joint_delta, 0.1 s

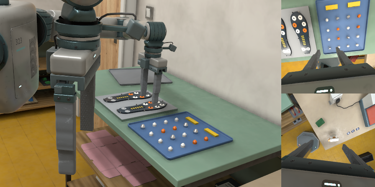R joints 4 125 3 123 -56 78 -152, 393 -456 321, 0 0 -100, 0 -100 0, 128. L joints 81 52 -76 122 -91 99 -74, 508 258 137, 0 0 -100, 60 -80 0, 69. Torso joints 721. Base. Camera 503 -920 595, -2 93 -36, 100 5 7

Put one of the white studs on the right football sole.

R499501501500500500500500 L480501491461472483453460 B500500500
